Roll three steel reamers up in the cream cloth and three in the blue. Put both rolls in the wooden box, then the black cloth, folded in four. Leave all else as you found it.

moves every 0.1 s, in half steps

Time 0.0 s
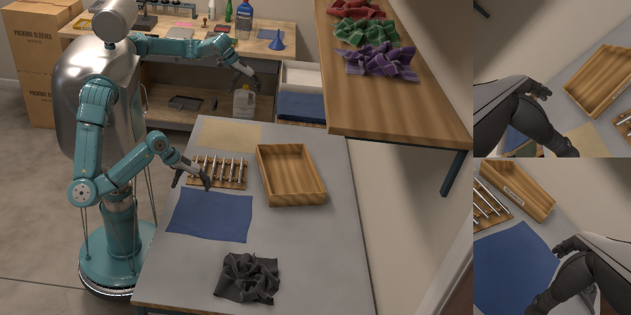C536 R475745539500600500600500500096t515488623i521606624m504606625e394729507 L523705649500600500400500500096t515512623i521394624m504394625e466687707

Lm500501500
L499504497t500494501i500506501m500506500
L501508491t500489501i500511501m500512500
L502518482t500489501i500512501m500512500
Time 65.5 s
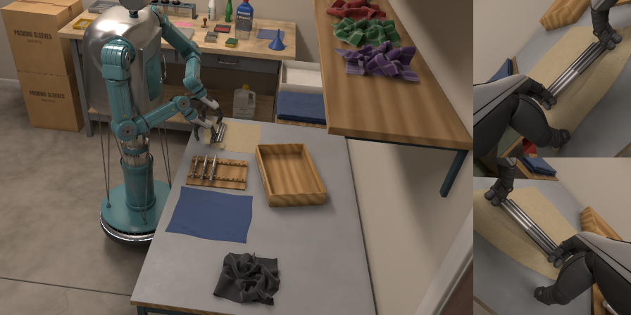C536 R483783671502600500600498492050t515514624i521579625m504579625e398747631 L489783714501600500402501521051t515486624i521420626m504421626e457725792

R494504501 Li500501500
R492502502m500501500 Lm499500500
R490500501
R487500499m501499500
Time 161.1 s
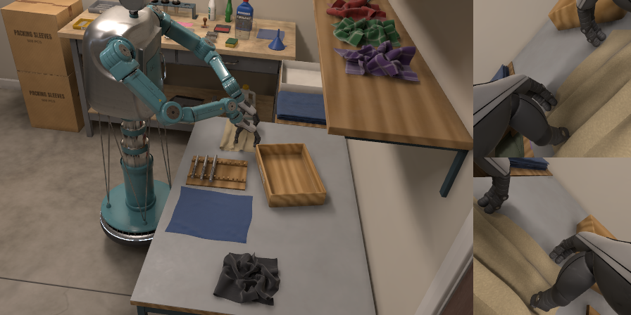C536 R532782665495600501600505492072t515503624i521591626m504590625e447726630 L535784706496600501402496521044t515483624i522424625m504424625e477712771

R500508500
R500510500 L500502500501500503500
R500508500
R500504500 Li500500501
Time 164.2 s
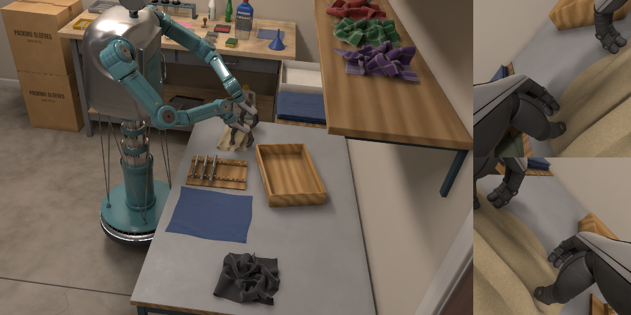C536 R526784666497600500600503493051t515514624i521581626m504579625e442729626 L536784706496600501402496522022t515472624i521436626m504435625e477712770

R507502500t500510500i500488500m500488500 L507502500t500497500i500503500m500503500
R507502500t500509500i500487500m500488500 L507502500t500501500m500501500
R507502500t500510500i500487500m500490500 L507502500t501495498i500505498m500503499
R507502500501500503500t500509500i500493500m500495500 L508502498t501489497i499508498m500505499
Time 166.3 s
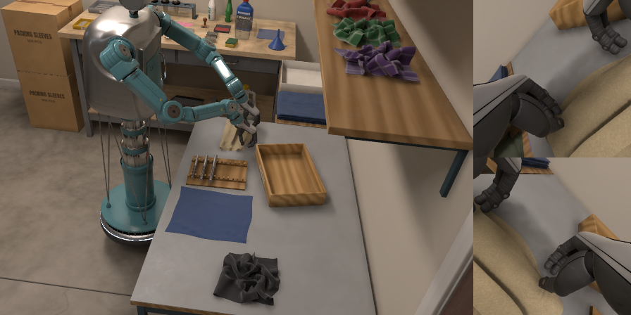C536 R532784665495600500600505492016t515530625i521562625m504561626e448725630 L538784705495600501402495521006t515465624i521445625m504443625e477711768

hold
Rt500496500i500503500m500503500
R500500500501500498500t500494500i500505501m500505500 L502500501t500502500i500497501m500498501
R499498502500500496500t500493500 L502496501499500497500t500505500i500492501m500493501
R499494502500500493500i500502500 L503492499500500493500t500507500i500489500m500491500
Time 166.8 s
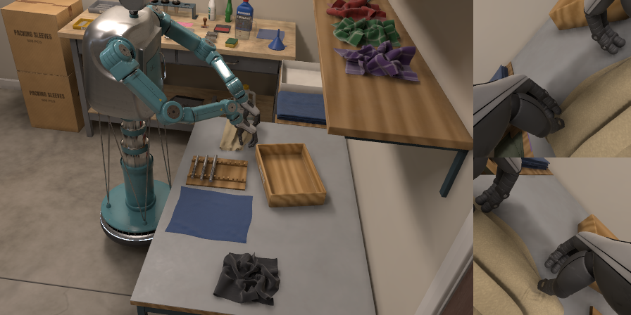C536 R532783666496600500600504492025t515526625i521566626m504566625e447726630 L539783706495600501402495521011t515467624i521443626m504441626e477711768

R499490502498500492500 L503490499498500492500i500491500
R499490502499500490500t500501500 L503490499496500491500
R499492502499500490500t500503500 L504492500497500489500i500498500
R503494499499500490500 L506494501497500489500
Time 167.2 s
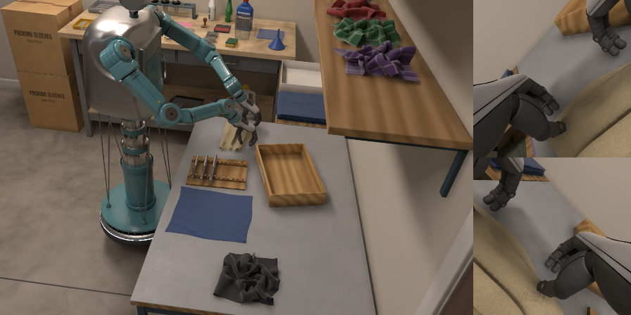C536 R532782666503600499600497492027t515525625i522566625m504566626e445727628 L540781705503600499402503521023t515472624i521434626m504434625e477712770

R504494498500500488500t500503499 L508494498497500489500
R506496494500500488500 L513496498497500489500
R509496494499500490500 L514496497497500489500
R509498494498500492500 L513498498498500492500
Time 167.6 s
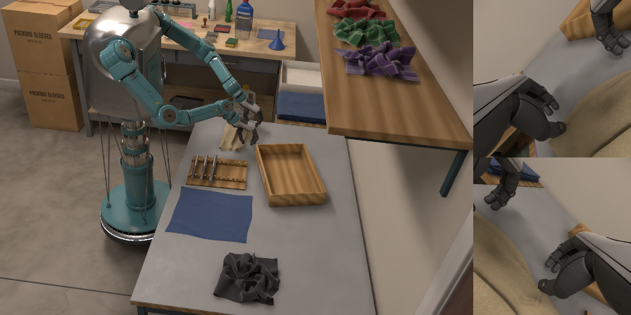C536 R534780665511599499599489492024t515528624i522566625m504566626e443729627 L542780705511599497403511521024t515473624i521434625m504434625e476713771

R505498496500500493500 L508500498499500494500
R501500498
L501500498
hold
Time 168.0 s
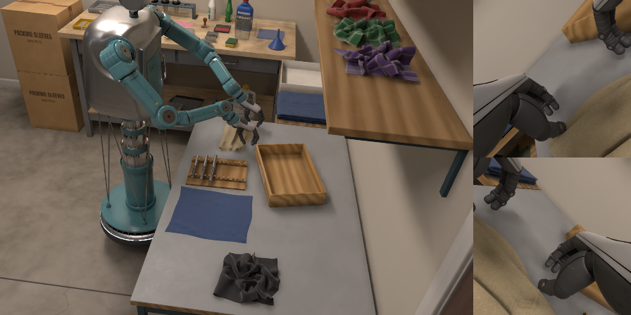C536 R535780664514599499599486492024t515528624i522566625m504566626e443729627 L544780705513599497403513521024t515473624i521434625m504434625e476713771

hold
R503500507500496500500
R504500512500490500500 L502500501
R508500521499482502500
R511500528499476502500 L503500499501500503500
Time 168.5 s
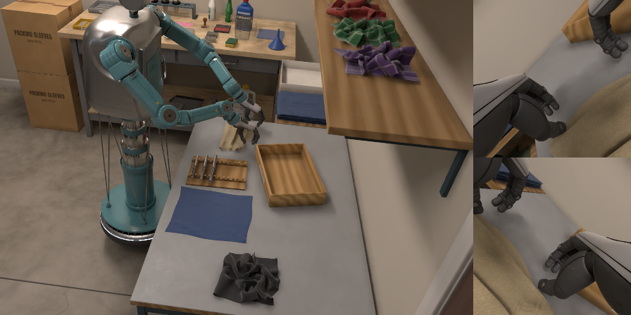C536 R536780667513599500599487500024t515528624i522566625m504566626e444728627 L544780705513599497403513521024t515473624i521434625m504434625e476713771

R513500536501472503500 L504500500
R512500538501470503500 L504500500501500503500
R513500536501470503500 L504502500
R512500533501472503500 L504502500501500503500
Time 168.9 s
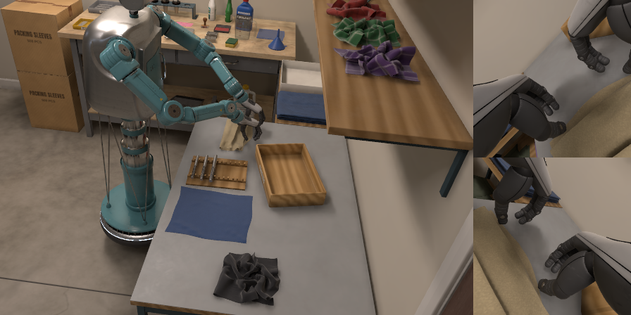C536 R538781675511599502597488521024t515528624i522566625m504566626e449724630 L544780705511599497403511521024t515473624i521434625m504434625e476713770

R509500524499480502500
R507502516500486500500
R504502509 L500502500
R499506502 L500504500
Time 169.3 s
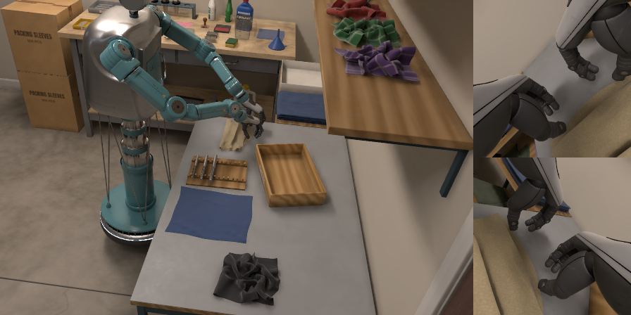C536 R540781679511599503594489532024t515528624i522566625m504566626e451722632 L545781705510599498403510521024t515473624i521434625m504434625e477713769

R498508499 L500508500
R501510498 L500510500
R500510500 L500510500
R500510500 L500508500
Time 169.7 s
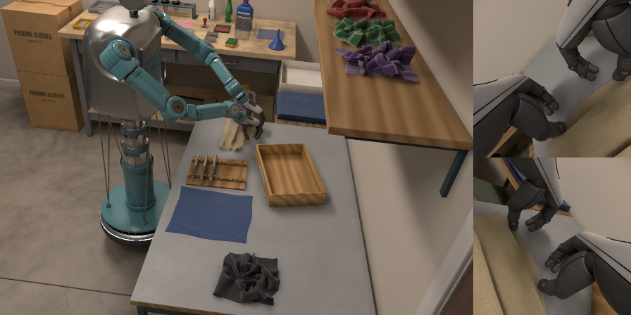C536 R540783679511599503594489531024t515528624i522566625m504566626e451722632 L545783705510599498403510521024t515473624i521434625m504434625e476713768

R500508500 L500508500
R500506500
hold
Rt500499501 L500504500
R500504500
hold
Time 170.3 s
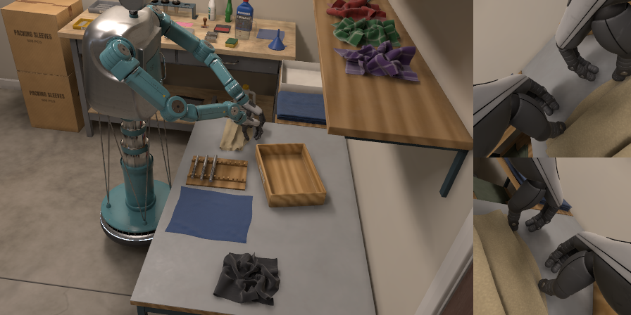C536 R540783679511599503594489531023t515528625i522566625m504566626e451722633 L545783705510599498403510521023t515472624i521434625m504434625e476714768

hold
R503504499 L503502499t501501500
R506506499 L506502499
R510506499 L510502499
R514506497 L514502500
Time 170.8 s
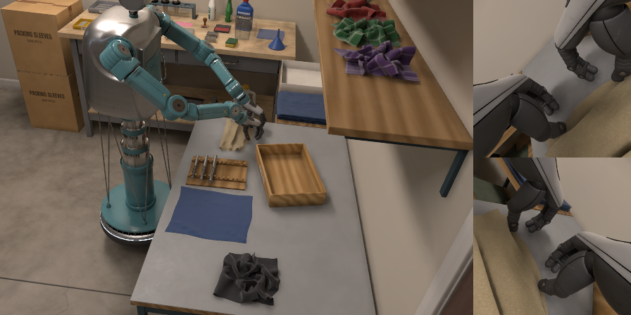C536 R541783679510599503594489531024t515527625i522566625m504566626e452721634 L546783705510599498403510521024t515473624i521434625m504434625e476713767

R519506495 L518502497
R522506495 L521502497
R523506498t500499500 L521502497
R524506496 L523502498
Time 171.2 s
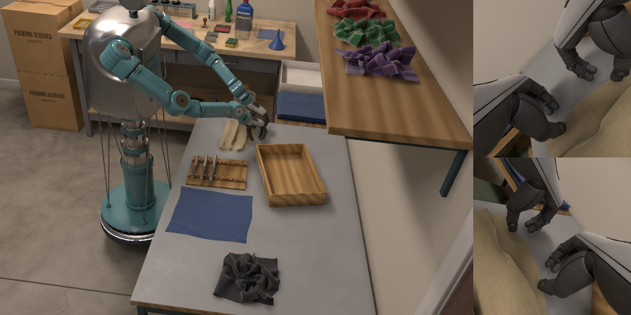C536 R545783678510599503594489531024t515527625i522566625m504566626e455718638 L550783704510599498403510521024t515473624i521434625m504434625e477713763

R523506498500500500500 L523502498
R522506495 L520502498t500500501
R519506495 L518502497
R517506496 L515502498
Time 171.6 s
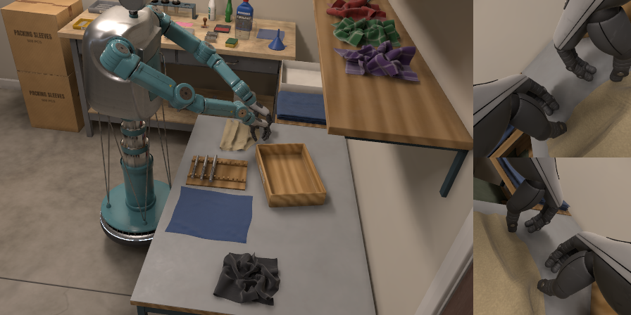C536 R550783678510599504594489532025t516527625i522566625m504566626e459713645 L554783704510599498403510521025t515473625i521434625m504434625e478712759

R514506497 L513504498t500499500
R508506498t500500499e514466542 L510504499
R504506498
Rt500501500
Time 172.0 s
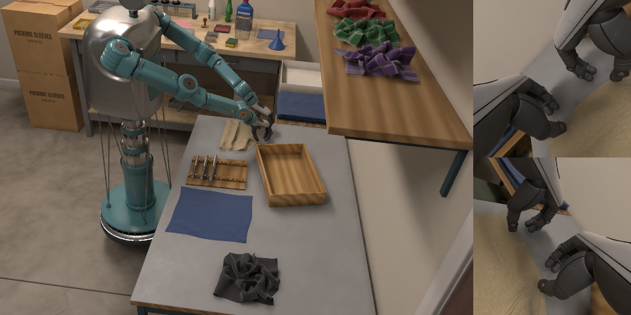C536 R551783678510599503594489532024t515527624i522566625m504566626e462707652 L556783703510599498403510521024t515473625i521434625m504434625e478711756

R501504498500500500500
hold
Lt500500499
hold
R501502498t499499500 Lt500502499i500498500m500497500
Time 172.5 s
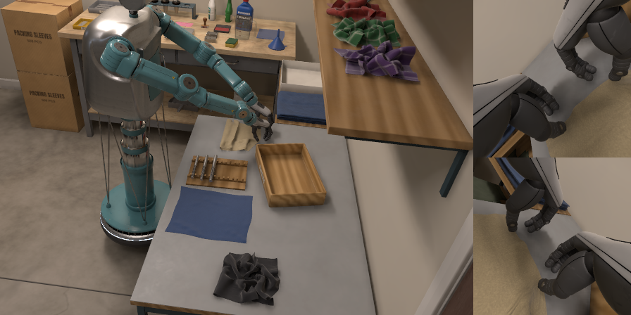C536 R551783678510599503594489532023t515528624i522566625m504566626e462707652 L556783703510599498403510521024t515472624i521434625m504434625e478711756

R504496498500502500500e499510476 L503496499t500509500i500492500m500492500
R501490498e496518453 L503490499502500501500t500513500i500490500m500490500
R498488496500504500500e497514451 L504486498501500503500i500493500
R496486495500506500500e499506460 L501486498501500503500t500504500
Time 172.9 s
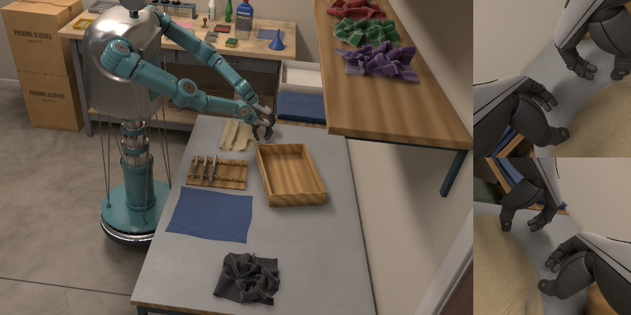C536 R551781677510599503595489529024t515527624i522566625m504566626e461709645 L556781703509600498403509522045t515484624i521424625m504424625e478710757

R493492493500510500500e497506463 L499492502501500503500e506488501
R490498486500514500500 L497496501501500503500t500498500
R484500476502518501500 L493498500500500504500
R478500470502522501500 L487502502501500506500
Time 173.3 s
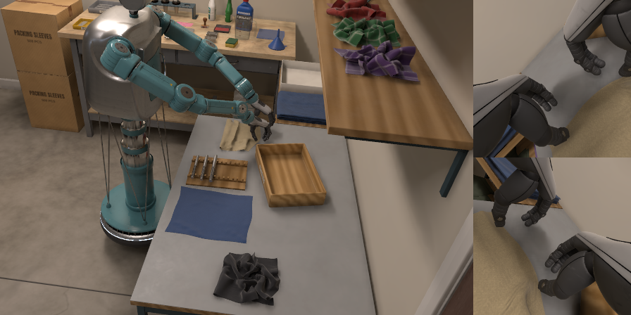C536 R549781674510599502597490521024t515527624i522566625m504566626e460711637 L555781703507600498403507521044t515483624i521424625m504423625e479708758

R476498466500526500500 L486502503501500506500
R475500464500528500500t501500500 L485500502501500506500
R479498466500526500500 L483500501501500506500
R478500470500522500500 L485500502501500506500
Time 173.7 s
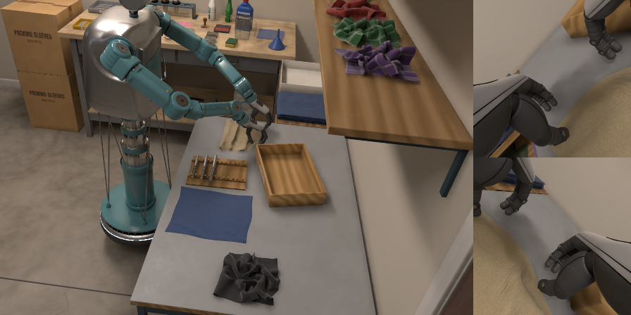C536 R544780666511599500599489501024t515527624i522566625m504566626e456715628 L552781704503600499402503522044t515483624i521424625m504423625e479709760

R483500478500516500500 L487500502501500506500
R489502484500512500500 L490500501
R495504492 L493500500501500503500
R497508498 L496502500501500503500
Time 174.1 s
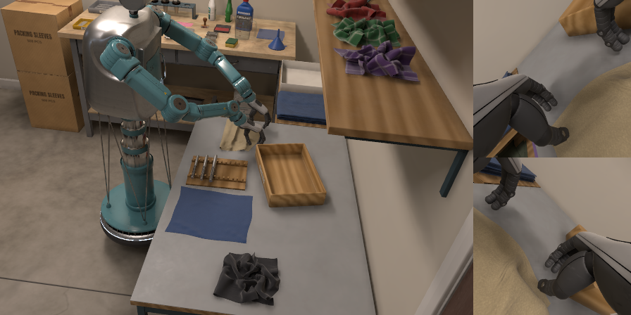C536 R542781663511599499599489492024t515527624i522566625m504566626e454717625 L549781704500600500402500521044t515483624i521424625m504423625e479709761

R498512499 L497502501501500503500
R500514500 L497502501
R500514500
R499510502 L498502499
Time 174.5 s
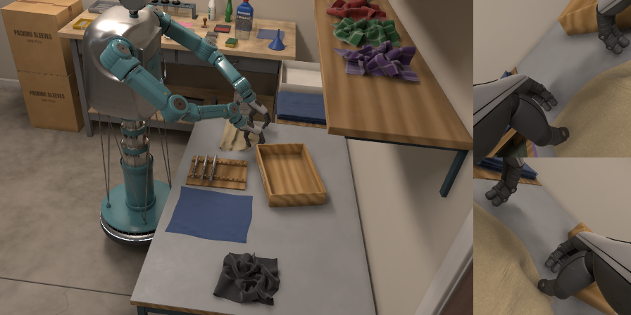C536 R542783663511599499599489492024t515527624i522566625m504566626e453718626 L549781704499600500402499521044t515483624i521424625m504423625e479709761

hold
R500504500 L500502500499500502500
Rt500500501
hold
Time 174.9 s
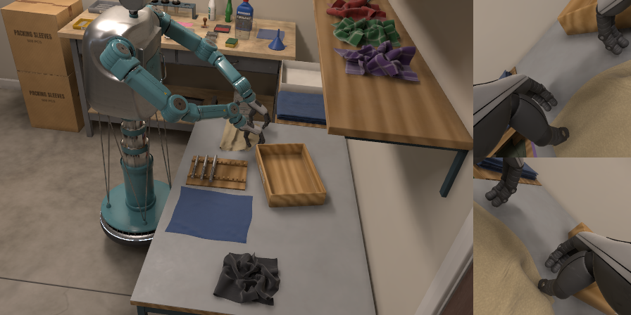C536 R542783663511599499599489492024t515528624i522566625m504566626e453718626 L549781704498600500402498521044t515483624i521424625m504423625e479709761

hold
R503504499t500499500
R506504499
R508504498
R511504497
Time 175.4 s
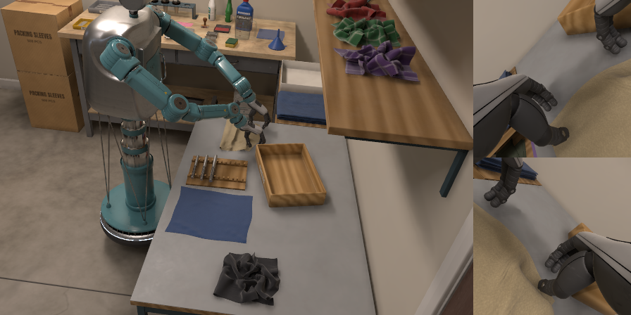C536 R543783663511599499599489492024t515527624i522566625m504566626e454717627 L549781704498600500402498521044t515483624i521424625m504423625e479709761

R514504497
R517504496
R518504494
R518504494
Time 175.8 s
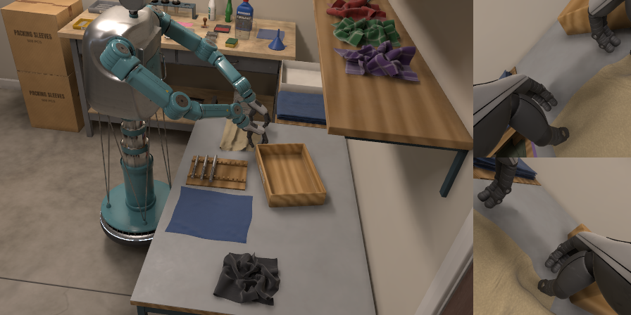C536 R545783662510599499599490493024t515527624i522566625m504566626e456716630 L549781704498600500402498521044t515483624i521424625m504423625e479709761

R517504496
R514504497t501501500
R511504497
R508504498
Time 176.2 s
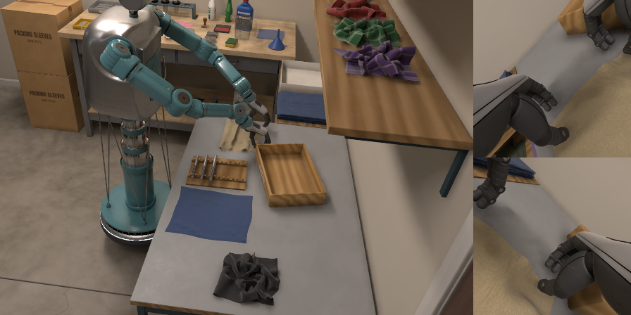C536 R549783662510599499599490493024t515527624i522566625m504566626e457714633 L549781704498600500402498521044t515483624i521424625m504423625e479709761

hold
hold
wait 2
R501498498t500494500i500506500m500506500
R501492498499500502500t500487500i500510500m500510500 L498500499
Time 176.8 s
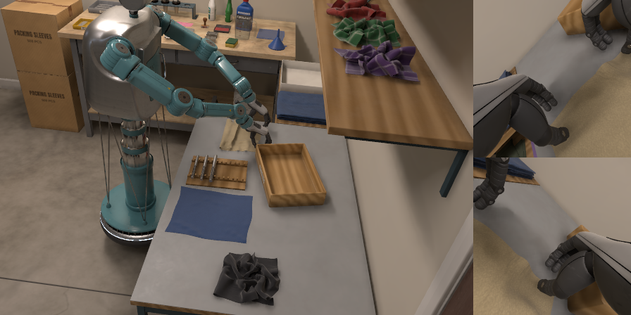C536 R549783662510599499599490492030t515525624i522570625m504570626e458714634 L549781704498600500402498521044t515483624i521424625m504423625e479709761

R503488499t500486500 L497500501
R502486501501500503500t500494500 L497500501
R497490501501500506500 L497500501
R493496500500500507500t500502500 L497500501502500501500
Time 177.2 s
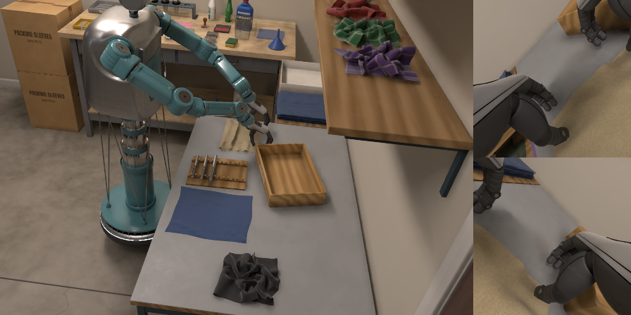C536 R549781662507600499599493492045t515516624i522576625m504576626e458713633 L548781704498600500402498521044t515483624i521424625m504423625e479709762

R487500502499500509500
R482502506501500510500e504494490 L498500499
R480502506501500510500 L498502499499500502500
R482502503501500510500
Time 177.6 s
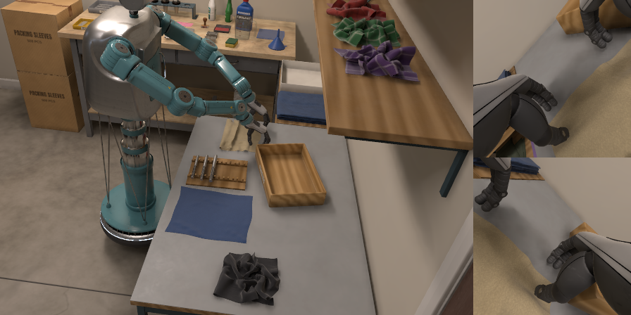C536 R545781663500600499600500492044t515517624i522576625m504576626e459712631 L548782704497600500402497521044t515483624i521424625m504423625e479709762

R485502502502500508500
R489504503501500506500 L498502499502500501500
R493504503 L499504502
R497506501 L500504500
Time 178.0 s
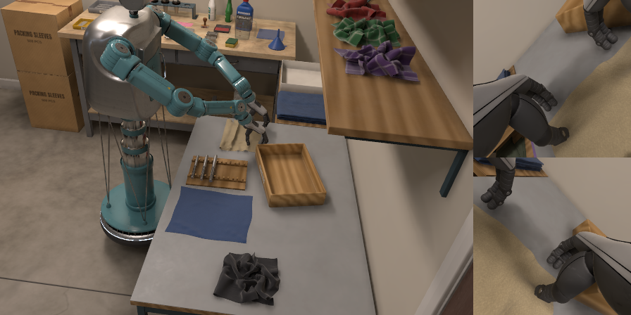C536 R543782663497600500600503492044t515517624i522576625m504576626e458712630 L547782704497600501402496521044t515483624i521424625m504423625e479709761

R500508500 L500506500
R500510500 L498508499
R499510502 L500510500
R498508499 L500510500
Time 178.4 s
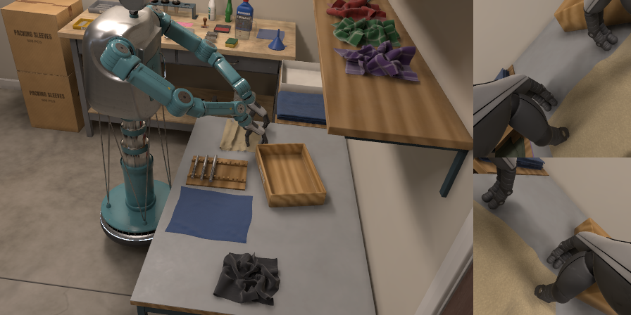C536 R543784663497600500600503493044t515517624i522576625m504576626e458713631 L547784704497600501402496521044t515483624i521424625m504423625e479710760

R500506500 L500508500
R500506500
Li500499500
R498506499
Ri499501500m500501500 L499506502
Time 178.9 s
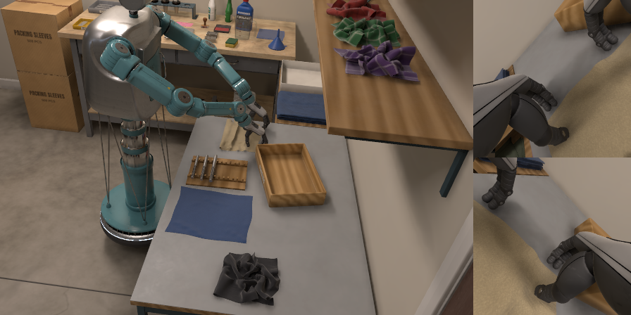C536 R543784663498600500600502493044t515517624i521576625m504576625e458713632 L548784704497600501402497521044t515483624i521424625m504423625e479710760

hold
Rt500503500i500498500m500498500 Lt500498500i500502500m500502500
R497506498500500504500t500508500i500492500m500492500 L497506501501500503500t500492500i500508500m500508500
R494506499t500502500i500499500m500499500 L494506501t500499500i500502500m500502500
R491506499500502504500t500506499i500495500m500499500 L492506502t500496500i500503500m500501500
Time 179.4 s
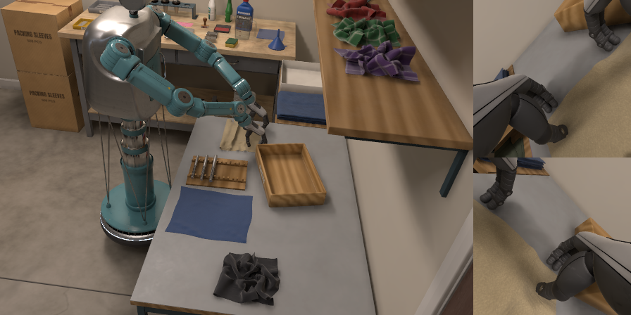C536 R542784663497600500600503493035t516522624i521573625m504571625e458713631 L547784704497600501402497521035t515478624i521428625m504428625e479710760

R491506499t500512498i500492499m500497499 L491506504502500504500t501490499i500507499m500502500
R491506499500500504500t501516497i500488498m500494499 L492506505501500506500t501484497i500511498m500505499
R491506499i500490498m500494499 L492506505501500506500t501487497i500510498m500505499
R491504499500500504500t501509498i500493499m500495499 L492504502t500491498i500507499m500505499
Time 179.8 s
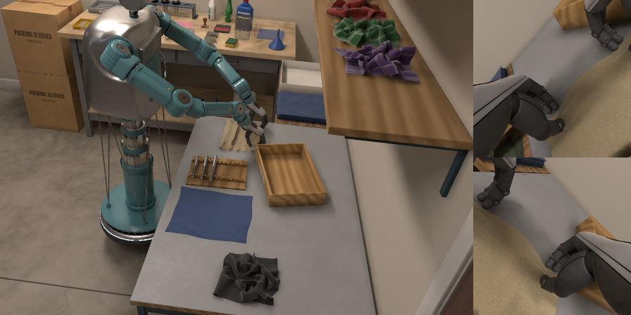C536 R541784663495600500600505492015t516536622i521563624m504567624e457714631 L546784705494600501402494521016t516465622i521436624m504432624e479710761

R493504500i500495499m500496499 L492504502501500503500t500494499i500505499m500504500
R496502500501500503500t500504499i500496500m500496500 Lm500504500
Rm500497500 Lt500496499i500504499m500503500
R500502500t499500501 Lt500498500i500502500m500503500
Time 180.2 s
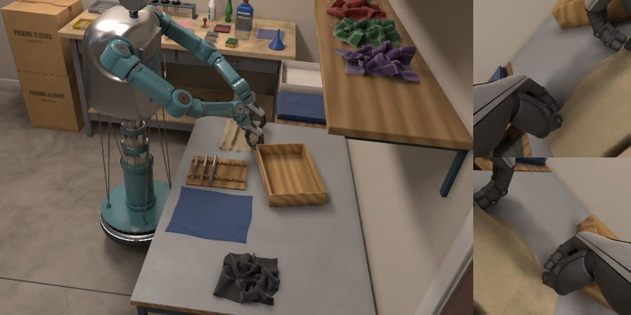C536 R540784663494600500599506492004t517541621i521558623m504562623e457714630 L545784705493600501403493521005t516459621i521442623m504437623e479710761

Rt499497502i500501501m500499501 Lt500502501i500500501m500501501
Rt499495502i500502501 Lt499505502i500498501
Lt499505502i500498501
Rt500497501 Lt499505502i500498501
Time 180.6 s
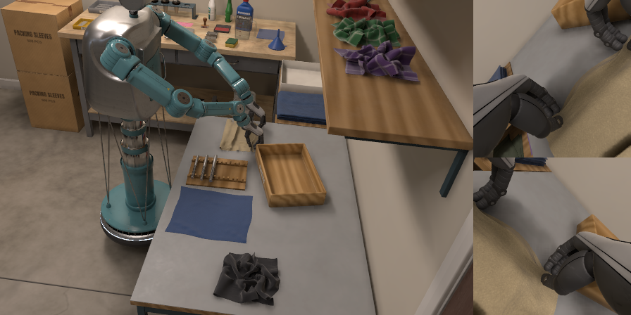C536 R540784663494600500599506492007t516537623i521558624m504561624e457714630 L545784705493600501403493521008t516463622i521442623m504438624e479710761

Rt500497501i500503501m500500501 Li500498501m500499501
Rt500497501 Lt500503501
Li500497501
hold
Ri500503501 Lt500501500
Rt500499500 Lt500501500
hold
Lt500501500
hold
Lm500499501
hold
